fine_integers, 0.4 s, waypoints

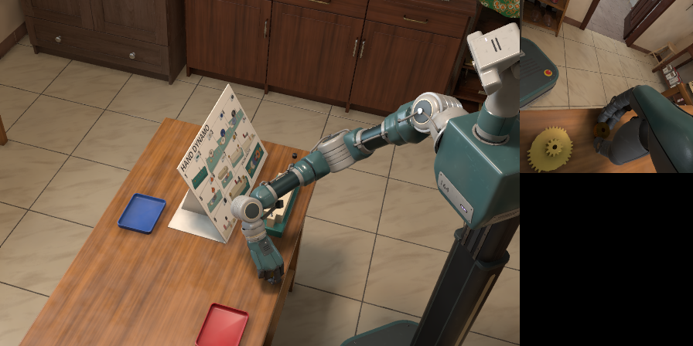R 462 -200 16, 0 -2 -100, -26 97 -2, 18, tips 15 30 124, 23 64 126, 6 63 125, -10 40 62, -21 40 55. Base. Camera 983 747 1481, -31 -64 -70, -92 39 6
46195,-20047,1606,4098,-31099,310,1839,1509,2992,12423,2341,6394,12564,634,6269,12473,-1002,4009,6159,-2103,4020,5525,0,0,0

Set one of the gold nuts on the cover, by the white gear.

44677,-23352,5919,4098,-31104,311,329,1587,3698,12240,2262,5918,12448,631,6033,12396,-1001,4055,5832,-2134,4101,5241,20,4,-1
